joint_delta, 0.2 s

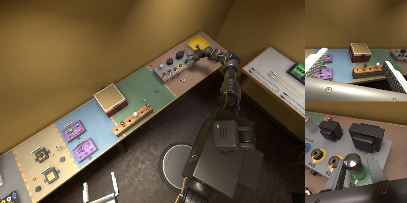R joints 58 80 -121 48 31 35 -74, 456 -793 120, 78 12 -62, 15 -99 0, 41. L joints -5 79 43 128 -49 15 -82, 468 376 511, 73 -64 -25, -67 -75 -3, 110. Torso joints 905. Base. Camera 280 246 1279, 20 -37 -91, -88 -47 1

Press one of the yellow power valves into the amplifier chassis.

R495498503495503501503500 L500501498501502499501500 B500500500
